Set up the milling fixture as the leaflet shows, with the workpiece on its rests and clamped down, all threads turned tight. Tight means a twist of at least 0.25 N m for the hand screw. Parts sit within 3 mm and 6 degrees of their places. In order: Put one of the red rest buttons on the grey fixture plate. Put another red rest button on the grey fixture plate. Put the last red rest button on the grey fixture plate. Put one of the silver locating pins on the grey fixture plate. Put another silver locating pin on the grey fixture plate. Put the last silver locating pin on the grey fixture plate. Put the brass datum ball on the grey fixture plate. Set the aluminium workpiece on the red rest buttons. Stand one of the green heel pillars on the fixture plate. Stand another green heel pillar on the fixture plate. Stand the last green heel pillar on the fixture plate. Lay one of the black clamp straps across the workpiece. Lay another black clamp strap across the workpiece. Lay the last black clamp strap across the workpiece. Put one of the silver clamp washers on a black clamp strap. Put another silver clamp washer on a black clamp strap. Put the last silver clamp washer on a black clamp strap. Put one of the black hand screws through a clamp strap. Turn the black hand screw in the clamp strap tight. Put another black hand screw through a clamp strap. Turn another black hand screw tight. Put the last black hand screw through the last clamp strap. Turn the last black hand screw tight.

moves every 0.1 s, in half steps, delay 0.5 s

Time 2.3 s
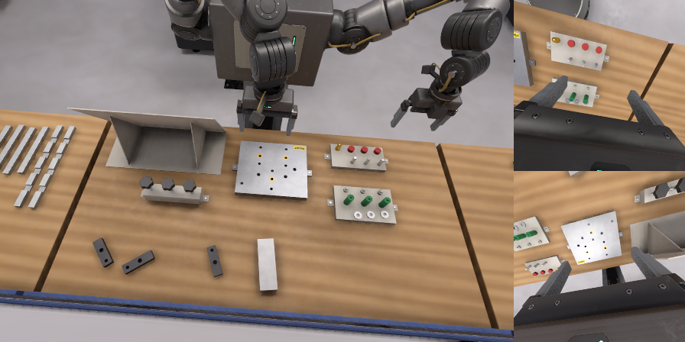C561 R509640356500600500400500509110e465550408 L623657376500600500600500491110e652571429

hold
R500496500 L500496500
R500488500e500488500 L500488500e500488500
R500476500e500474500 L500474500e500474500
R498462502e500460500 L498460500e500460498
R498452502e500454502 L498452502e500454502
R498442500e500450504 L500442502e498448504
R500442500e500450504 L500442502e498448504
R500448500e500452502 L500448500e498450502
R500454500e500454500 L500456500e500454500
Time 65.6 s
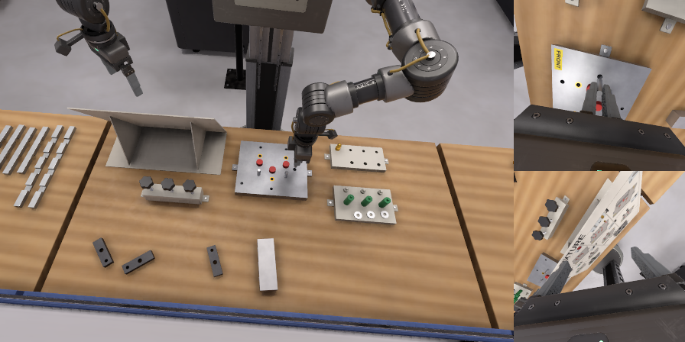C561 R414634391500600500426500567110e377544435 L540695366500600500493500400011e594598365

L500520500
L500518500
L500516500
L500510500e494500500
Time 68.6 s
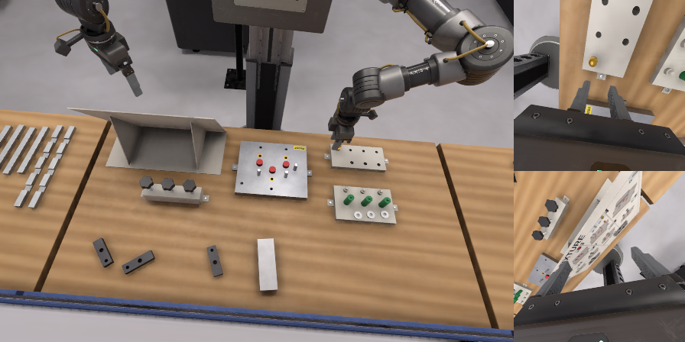C561 R414635391500600500426500567110e376544435 L577696386500600500493500400034e630597379

hold
hold
hold
L500516498
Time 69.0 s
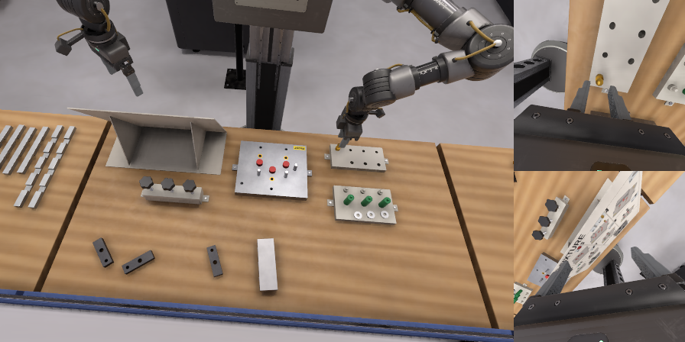C561 R414634391500600500426500567110e376544435 L583698390500600500493500400034e637599384

L500532500
L500544500
L500544500
L500536500
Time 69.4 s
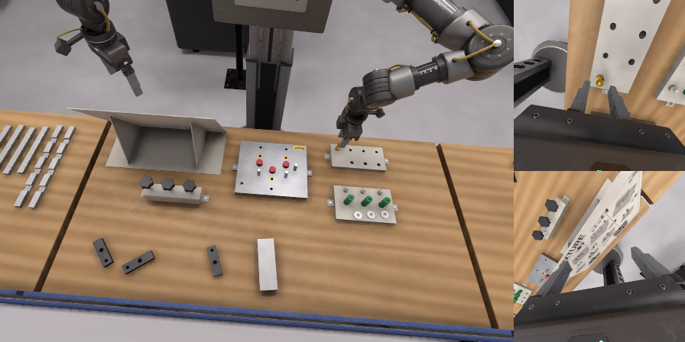C561 R414634391500600500426500567110e376544435 L584698390500600500493500400034e637599384

L500524500
L500512500
hold
hold
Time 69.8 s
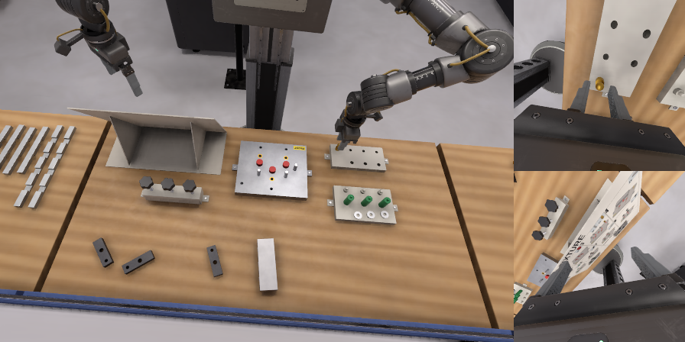C561 R414635391500600500426500567110e377544435 L583704390500600500492500400034e636603384

L500500500500500500466
hold
hold
hold
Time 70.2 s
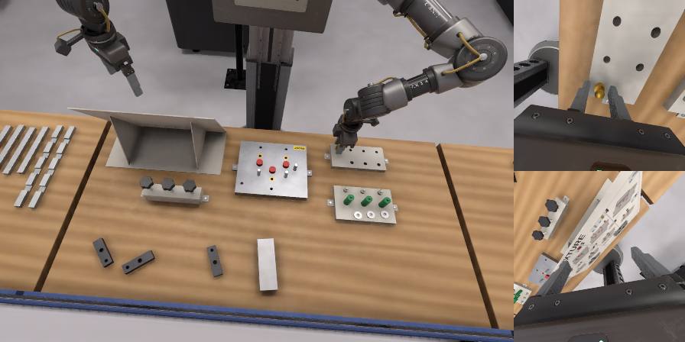C561 R414634391500600500426500567110e377544435 L583709390500600500492500400034e636607385

hold
hold
L500478500e500480494
L496454498
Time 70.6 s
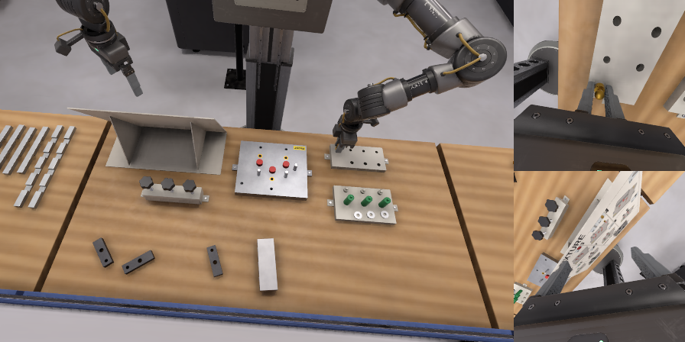C561 R414634391500600500426500567110e376544435 L583709390500600500492500400017e636607385

L475432490
L449426481
L420438467
L402458460
L390476455e387478443
L390486455
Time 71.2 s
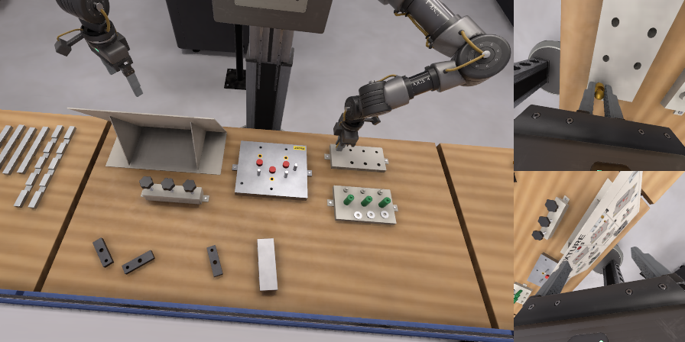C561 R414635391500600500426500567110e377544435 L583705389500600500492500400017e636604384

L390494455
L390498455
L390498455
L390498455
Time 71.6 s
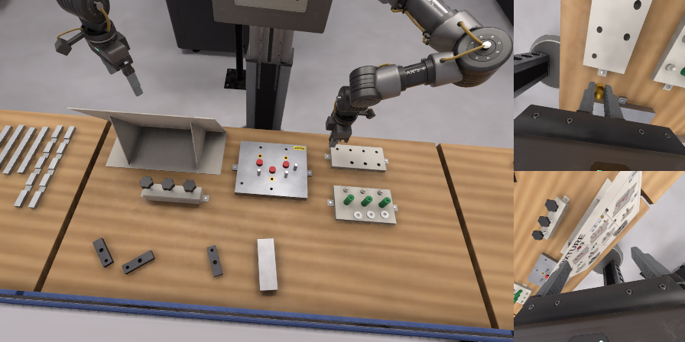C561 R414634391500600500426500567110e377544435 L570694384500600500493500400017e623597375

L390498455
L390498455e394498496
L392500456e394498502
L390500455e391498508
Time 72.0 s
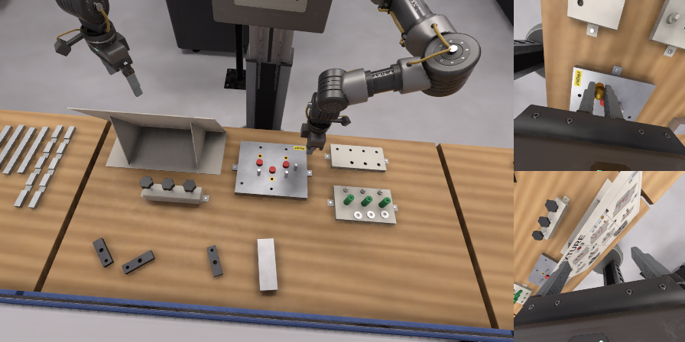C561 R414634391500600500426500567110e377544435 L548692375500600500492500400017e601595367

L392504456e393504516
L392508456e388508523
L402516460
L418526467
